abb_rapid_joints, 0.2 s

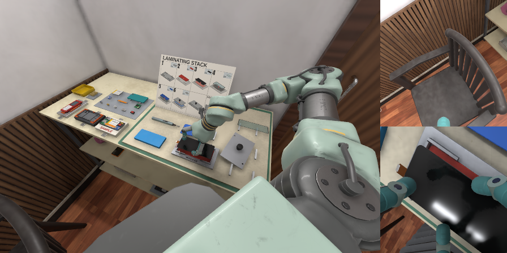R joints 92 70 -108 139 -137 72 21, 390 -259 78, 31 21 -93, -77 -51 -37, 68, tips 0 -41 147, 37 21 147, -37 21 147. L joints 119 2 81 142 56 138 101, 353 488 335, 79 20 -58, 35 -92 16, 142, tips 0 82 147, 71 -41 147, -71 -41 147. Torso joints 382. Base. Head -33 47. Camera 92 -45 576, 57 -38 -73, -55 -83 0
T_ROB_R: MoveAbsJ [91.6,70.3,-108.5,138.6,-137.2,71.9,21.3], vmax, fine, tool0;
T_ROB_R: g_MoveTo 68.0;
T_ROB_R: Set_thumb [0.0,-41.5,146.7];
T_ROB_R: Set_index [36.9,20.7,146.6];
T_ROB_R: Set_middle [-36.8,20.7,146.7];
T_ROB_L: MoveAbsJ [118.8,1.5,81.1,142.3,55.8,137.9,101.0], vmax, fine, tool0;
T_ROB_L: g_MoveTo 142.1;
T_ROB_L: Set_thumb [0.0,82.0,146.6];
T_ROB_L: Set_index [71.1,-41.0,146.5];
T_ROB_L: Set_middle [-71.1,-41.0,146.5];
Set_torso [381.6];
Set_base [0.0,0.0,0.0];
Set_head [-33.5,46.8];

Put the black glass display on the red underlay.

T_ROB_R: MoveAbsJ [91.6,70.4,-111.1,138.2,-138.8,69.3,23.3], vmax, fine, tool0;
T_ROB_R: g_MoveTo 53.2;
T_ROB_R: Set_thumb [0.0,-41.7,146.8];
T_ROB_R: Set_index [28.9,19.6,145.5];
T_ROB_R: Set_middle [-29.8,19.7,145.7];
T_ROB_L: MoveAbsJ [118.8,1.5,81.0,142.3,55.8,137.9,101.1], vmax, fine, tool0;
Set_base [-0.1,0.0,0.0];
